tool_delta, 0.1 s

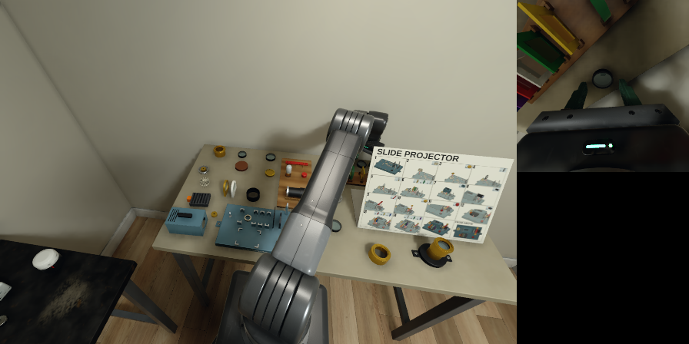R 483 718 799, 12 99 11, -71 1 70, 59. Base. Camera 751, 0 70 71, 100 0 0

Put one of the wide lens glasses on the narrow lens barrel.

R502500514500500500500 B500500500
